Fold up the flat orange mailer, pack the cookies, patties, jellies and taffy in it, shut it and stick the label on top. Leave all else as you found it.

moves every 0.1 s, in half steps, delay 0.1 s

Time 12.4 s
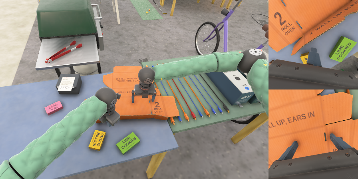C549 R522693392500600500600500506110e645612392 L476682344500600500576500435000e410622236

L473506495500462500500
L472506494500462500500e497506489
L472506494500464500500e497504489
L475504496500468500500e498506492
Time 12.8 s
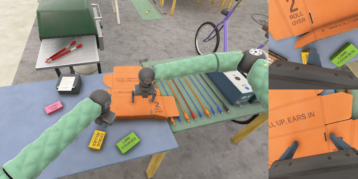C549 R522693392500600500600500506110e645612392 L470683343500600500591500458000e408623233

L484502496500478500500e499504497
Le501502503
hold
hold
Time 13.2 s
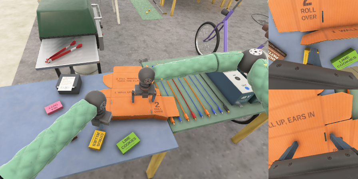C549 R522693392500600500600500506110e645612392 L466684342500600500596500473000e408622231

hold
L494528528500488500500
L485552560500474500500
L479546584499468502500
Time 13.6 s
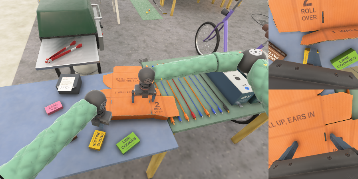C549 R522693392500600501600500506110e645612392 L466686344500600500597500476000e408623232

L480516591501468503500
L505500591502468501500e539506587
L534498587502470501500
L565496565502482501500
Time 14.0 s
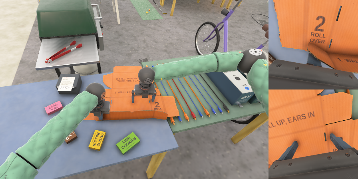C549 R522693392500600500600500506110e645612392 L463692362500600499600500499000e414627246

L581498540
L582496508
L576498487e514504524
L558498465e503500506
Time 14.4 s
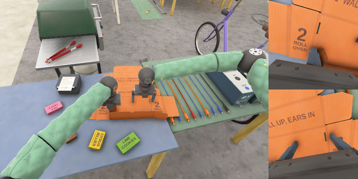C549 R522693392500600500600500506110e645611392 L477692371499600500600501506000e421628259

L546498457
L526498469
L505498491
L475498521
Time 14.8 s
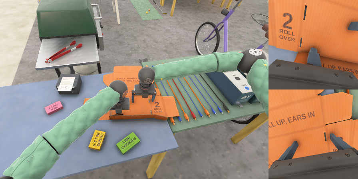C549 R522693392500600501600500506110e645612392 L487692365499600500600501506000e420627258

L452498542
L436498538
L428496522
L425490521e497494496
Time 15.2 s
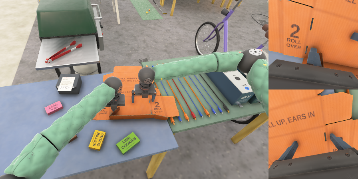C549 R522693392500600500600500506110e645612392 L479692371500600500600500506000e421628259

L422484535
L433486557
L443492571
L456494581e542504564
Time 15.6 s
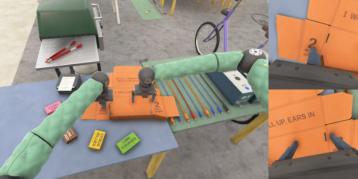C549 R522693392500600501600500506110e645612392 L463690378500600500600500506000e421626260

L455492583e548502567
L458492582e553504570
L460498578e556506572
L471514557
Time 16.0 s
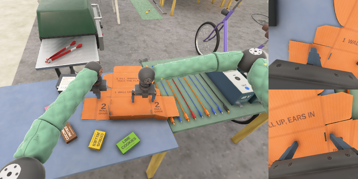C549 R522693392500600500600500506110e645611392 L454689395500600500600500506000e429626271

L482526533
L495526513
L504516502
L513506500
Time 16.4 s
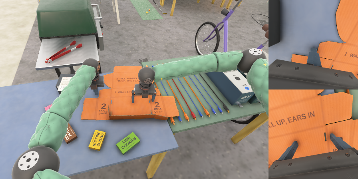C549 R522693392500600500600500506110e645611392 L449693404500600500600500506000e435628278

L519500499
L516492500
L512484500
L513474498
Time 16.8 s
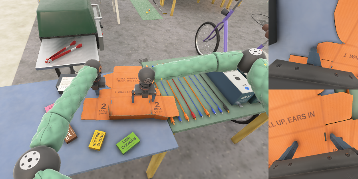C549 R522693392500600500600500506110e645611392 L451694404499600500600501507000e435628279

L514468499
L519464499
L521462500e514490517
L527464501e514486517
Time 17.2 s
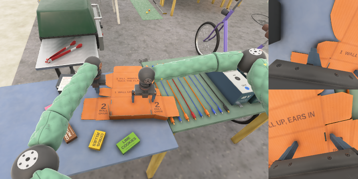C549 R522693392500600501600500506110e645611392 L452688404498600500600502507000e435626279

Re486518501 L531464501
L536468501
L540468501
L545480502
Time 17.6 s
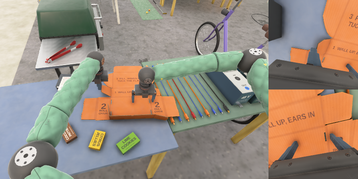C549 R522693392500600501600500506110e645611392 L457680405499600500600501507000e436620280

L549490502
L554502502
L556510501
L561512501
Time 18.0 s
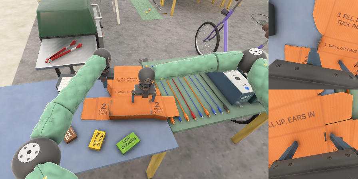C549 R522693392500600500600500506110e645611392 L466678405499600500600501506000e438620282

L563516502
L558526502
L549538502
L537548500
